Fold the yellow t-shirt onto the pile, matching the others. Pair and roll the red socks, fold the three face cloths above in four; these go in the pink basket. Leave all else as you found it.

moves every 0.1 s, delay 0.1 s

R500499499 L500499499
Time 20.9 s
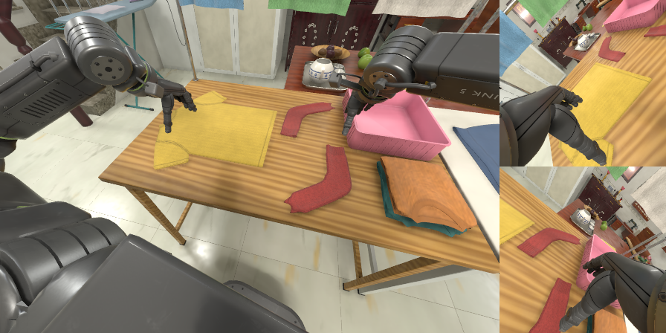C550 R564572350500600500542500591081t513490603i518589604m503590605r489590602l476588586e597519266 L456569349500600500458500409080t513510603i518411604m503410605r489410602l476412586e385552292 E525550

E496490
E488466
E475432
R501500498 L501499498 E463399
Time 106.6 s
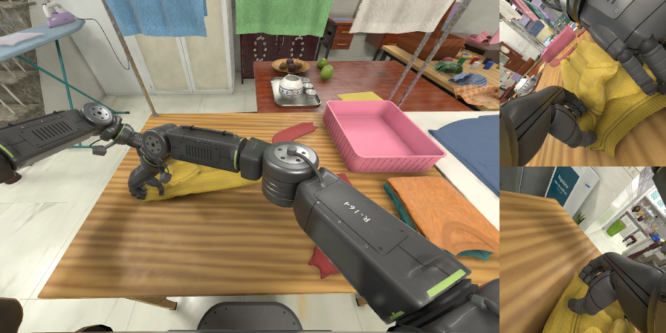C548 R428612325502600500402502478035t513515604i517563605m504562605r489562602l477565592e517563303 L422612357503600501402503478035t513484605i517436605m504437605r490437602l477438591e387552284 E500548

R506501501t500504500i500495500m500494500r500495500l500496500 L505502500t500496500i500505500m500504500r500505500l500506500
R506502501t500504500i500495500m500494500r500495500l500495500 L505502500t500495500i500505500m500504500r500505500l500505500
R507502501t500504500i500494500m500494500r500495500l500495500 L505502500t500495500m500504500r500505500l500505500
R507502501t500504500i500494500m500494500r500495500l500495500 L505502500t500495500i500505500m500504500r500505500l501505500
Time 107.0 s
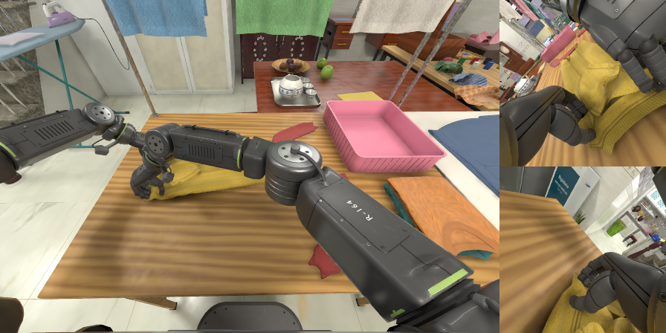C548 R429612325502600500402502478025t513519604i517558605m504555606r489556602l477559592e519563304 L424612358503600500402503478026t513480605i517441605m504442605r490444602l476446591e388552284 E500548

R507502501t500504500i500494500m500494499r500495500l500495500 L506502500t500495499i500504500m500504500r500505500l501505500
Rt500504500i500494500m500494499r500495500l500495500 Lt500495499i500504500m500504500r500505500l500504500
R504501500t500504500i500494499m500494499r500495500l500494500 Lt500495500i500504500m500504501r500505500l500504500
R503502500t500504500i500493500m500495500r500495500l500494500 Li501504500m500504500r500505500l500504500
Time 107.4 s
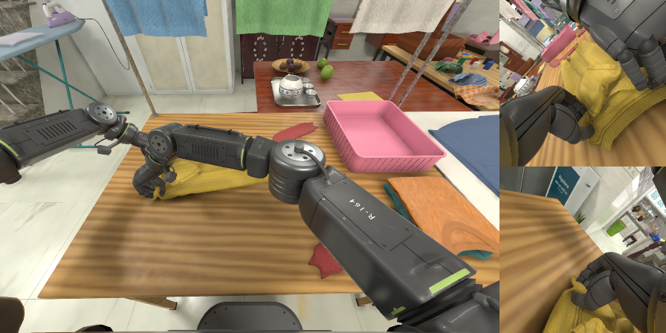C548 R431612325502600500402502478014t513524604i517552606m504549605r489550602l477553592e521563305 L425612358503600500402503478016t513476604i517446605m504447605r490450602l477451591e388552285 E500548

Rt500505500i500494500m500495500r500495500l500494500 Lt500495500i501504500m500504500r500505500l500504500
Rt500505500i500494500m500494500r500494500l500494500 Lt500493500i500505500m500505500r500505500l500504500
Rt500506500i500492499m500494499r500494500l501494500 Lt500493499i500505500m500505500r500505500l500505500
Ri500492498m500493499r500494500l501494500 Lt500496499i500505500m500505500r500505500l500505500
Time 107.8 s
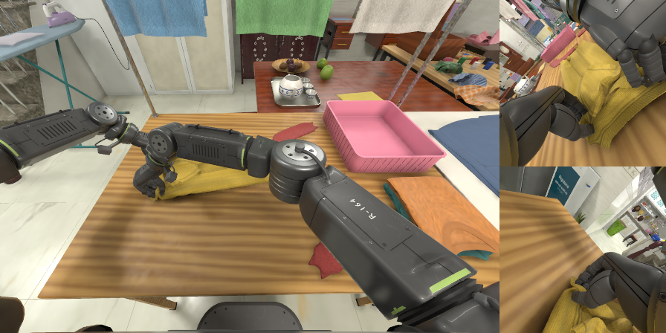C548 R431612326502600500402502478008t512525605i517547606m504545607r489543603l476545592e521563305 L425612358503600501402503478011t513474606i518450606m504451606r490456602l477456592e388552285 E500548

R502502500t500503500i500492498m500493499 Lt500498499i500506500m500506500r500505500
Rt501517495i499490497m500494497 Li500507499m500506499
Rt503530487i498484493m501491494 Li500508498m500507499
Rt505538481i498480490m501488493 L500502499i500508498m500507499
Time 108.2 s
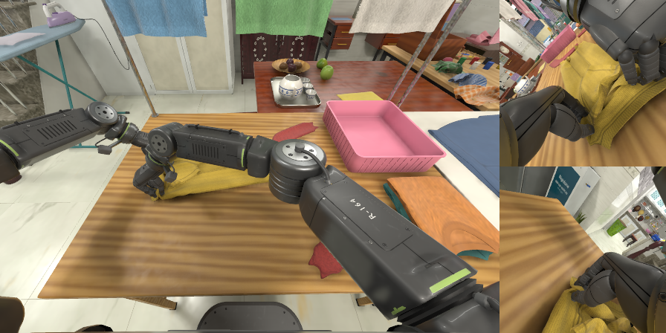C548 R431612326502600501402502478004t512526606i518542606m503542607r489540603l477540592e521563305 L425612358503600501402503479007t513475605i518454606m504455606r490461603l477461592e388552285 E500548

L500502499t500495499i499503499m500503499
Lt501481494i499508497m500504497
Lt503469488i498514494m500507495
Lt504464482i498518491m501510494
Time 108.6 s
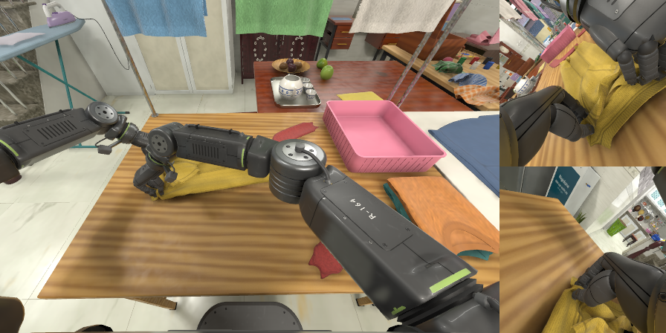C548 R431612326502600501402502478002t513528605i517543606m505542607r489540603l477540592e521563305 L425612358502600500402502479004t513473605i518457606m503457606r490461603l477461591e388552285 E500548

Ri498480490
Li497518491
hold
hold
R502498499 L502498499i498519491
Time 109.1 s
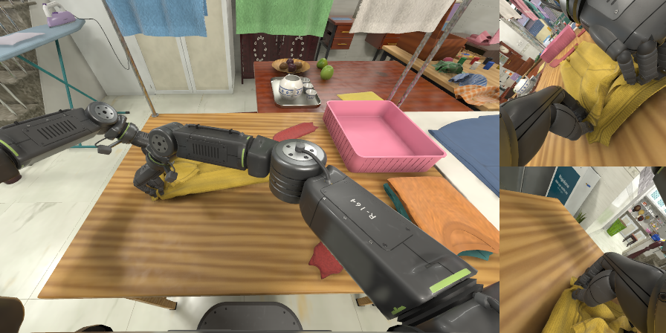C548 R431612326502600501402502478002t513528605i518542606m505542607r489540603l477540592e521563305 L425612358502600500402502479002t513471605i518456606m506457606r490461603l477461591e388552285 E500548

R504493500 L503494500500500501500t504466483
R507486500499500501500 L505487500500500502500
R509480501499500502500 L508481500
R511475501 L511476500500500502500m498511495
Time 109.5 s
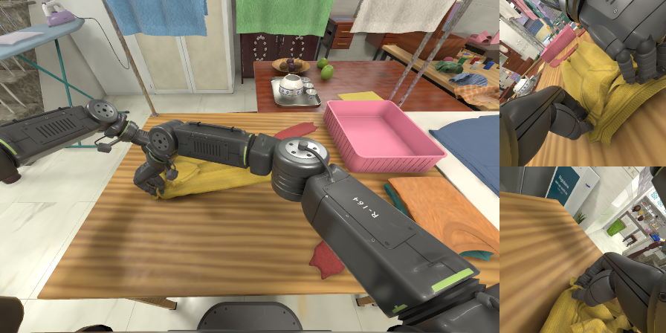C548 R432610326502600500402502478002t513528605i518542606m505542607r489540603l477540592e523562305 L426610358501600500402501479001t514471605i518456606m506457606r490461603l477461591e389551284 E500548

R513474501500501502500 L512474501500500502500i498520490
R513474501500500502500 L513474501500499502500
R514476502 L514475502m497511494
R513479502 L513478501500499501500
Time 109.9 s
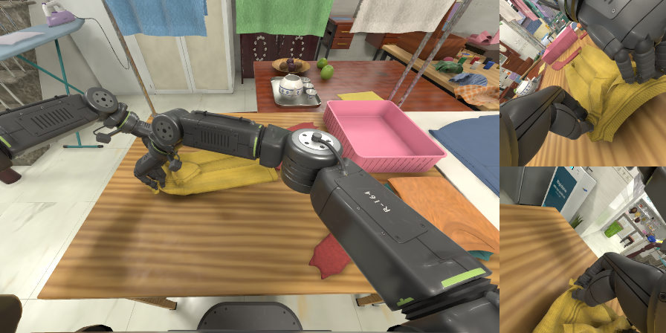C548 R436602326499600500402499479002t513528605i518542606m505542607r489539603l477540592e527559308 L429602358499600500402499478001t514471605i518456606m507457606r490461603l477461591e389548285 E500548

R511483501500500501500 L511482501500499501500
R507489500 Lt504466482m500511494
hold
hold
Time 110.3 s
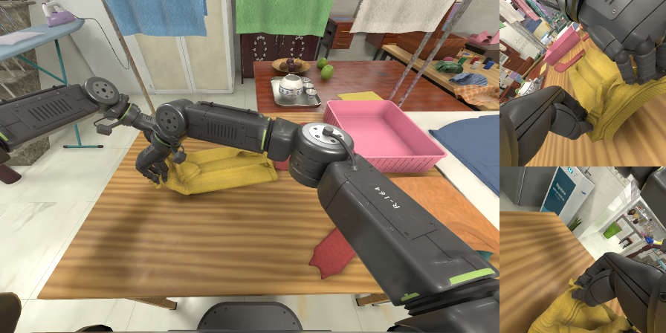C548 R438597327498600500402498479002t513528605i518542606m505542607r489539603l477540592e531557309 L432597359498600500403498477001t513471605i517456606m505457606r490462603l477461591e389545285 E500548

hold
L501499499
hold
R502498499 L502498499
R506493500500500501500 L505493500500500501500
R511487501499500502500e511493504 L510487501500499502500e505492505
R519479502499500503500e522485506 L518479503499498503500e510486509
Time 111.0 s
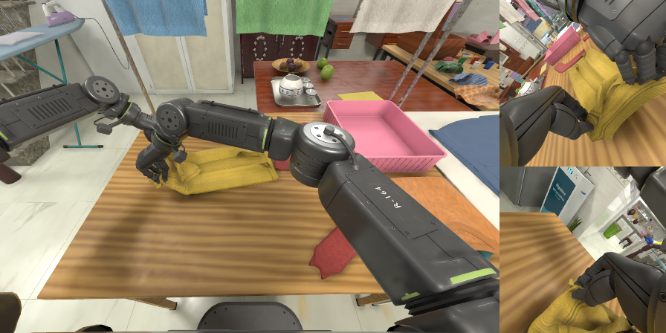C548 R439597327498600500402498479002t513528605i518542606m505542607r489539603l477540592e532557309 L432597359498600500403498477001t514471605i518456606m507457606r490462603l477461591e390545285 E500548

R527473504499500505500e530482507 L525473504499498503500e513481510
R533471504499500506500e536485507 L531471505499497504500e516482513
R536472505498500506500 L535471505499497504500e519481515
R539475506498500507500 L538474506499497505500
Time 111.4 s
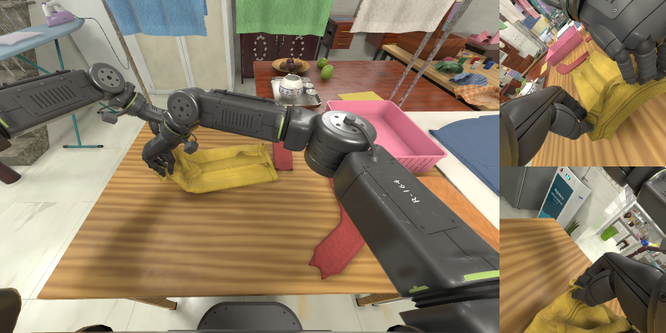C548 R445590328494600499402494479002t513528605i518542606m505542607r489539603l477540592e540552311 L438590360495600499403495475001t514471605i518456606m507457606r490462603l477461591e393540288 E500548

R541478507498500507500 L541477507499497505500
R544482507498500507500 L543482507498496505500i498520490
R545487507498500508500 L545486508498496506500
R546491507498500508500 L546491508498495506500
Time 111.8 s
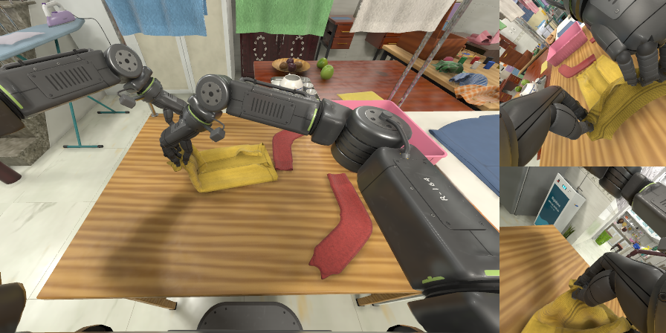C548 R457583331486599497403486479002t513528605i518543606m505543607r489539603l477540592e554551313 L450583363490599497405490472001t514471605i518456606m507457606r490462603l477461591e400534293 E500548

R547496508498500509500 L546495508498495507500e538488521
R547498508498500509500 L547498508498495507500e541489521
R547501508498500509500 L546500508498495507500e543490520
R547505507498500509500 L546504508498495507500
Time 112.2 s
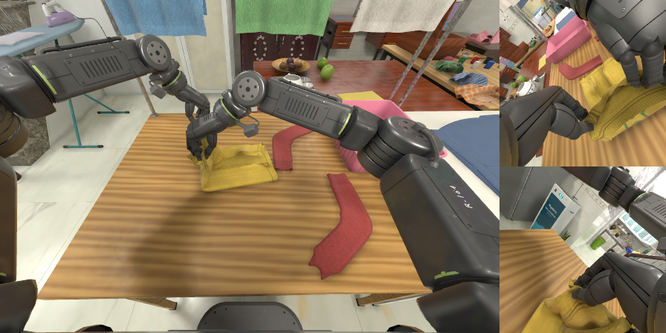C548 R471580333477597495405477480002t513528605i518543606m505543607r489539603l477540592e568556311 L463581365483598494407482468001t514471605i518457606m507457606r490462603l477461591e410531299 E500548

R546510507498499509500 L545509507498496507500
R544515507497500509500 L544515507498496506500
R543519507497500509500 L543519507498496506500
R541522507498500509500 L541522507498495506500
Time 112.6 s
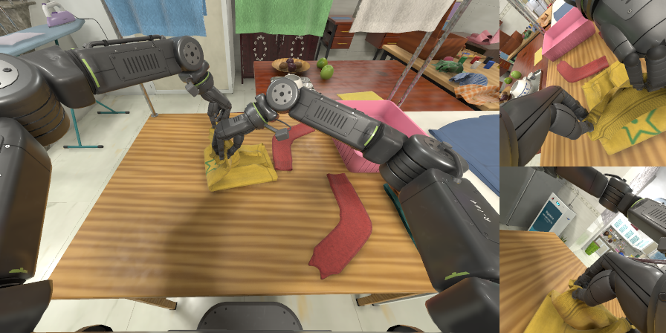C548 R484583336468594493408467480002t513529605i518543606m505543607r489539603l477540592e580563306 L477583368476597490410474464001t514471605i518457606m507457606r490462603l477461591e423530305 E500548

R540525507498500509500 L540524506498495507500
R538527506498500509500 L538526506498495507500e552515511
R537529506498500510500 L536528506498495507500
R535530505498500510500 L535530506498495507500
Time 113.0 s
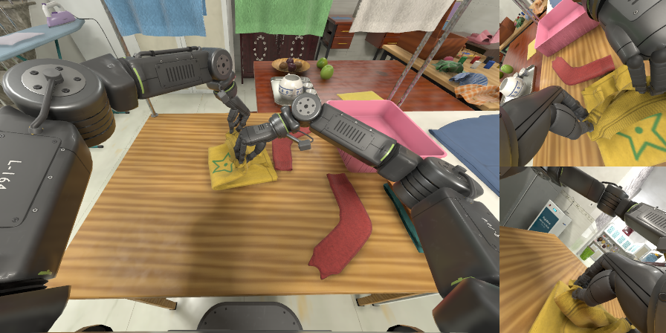C548 R496590338458590491412457481002t513529605i518543606m505543607r489539603l477540592e588572300 L489590370470594486414467460001t514471605i518457606m507457606r490462603l477461591e438534310 E500548

R533531505498500510500 L532530505497495507500
R528529504498500509500 L527527504497495506500
R521523503498500507500e505515489 L521522502498496505500e544532499
R513515501e503508494 L513515500
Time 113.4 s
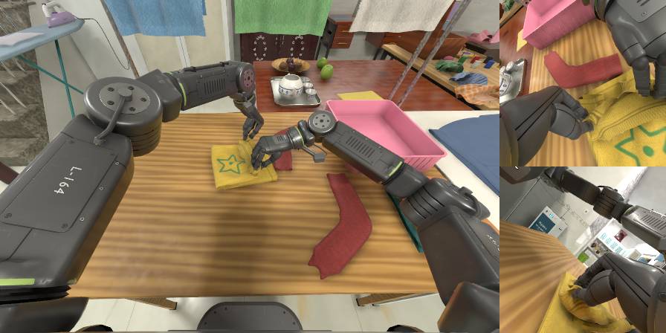C548 R506599340449585489417447482002t513529605i518543606m505543607r489539603l477540592e593580294 L499599373464591481419459457001t514471605i518457606m507457606r490462603l477461591e454541311 E500548

Re501503498
R502503499500500501500
hold
hold
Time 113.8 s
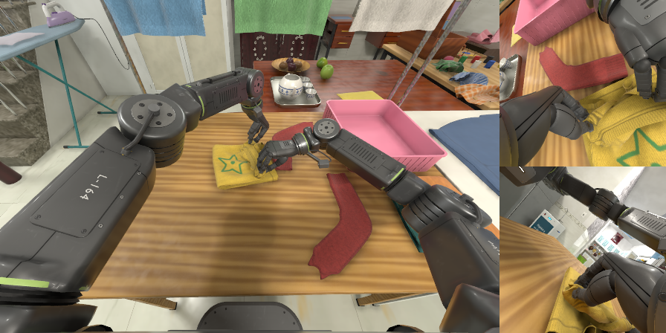C548 R510603340446583488419444483002t513529605i518543606m505543607r489539603l477540592e594582292 L502603373462590479421457456001t513471605i518457606m507457606r490462603l477461591e460546311 E500548

R499499499 L499499498500500500500
hold
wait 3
L498500498
R498499499 L497500498
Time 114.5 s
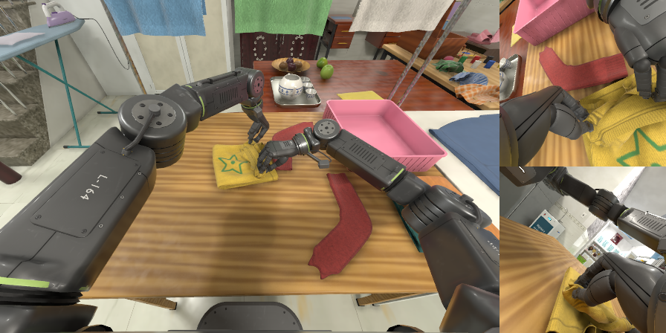C548 R510603341445583488419444483002t513529605i518543606m505543607r489539603l477540592e594582292 L503603373462590479421457456001t513471605i518457606m507457606r490462603l477461591e460546311 E500548

hold
hold
hold
hold
Rt504533484i497481491m499488493r500500499l499501500 Lt503467483i498518491r500499500l500499500
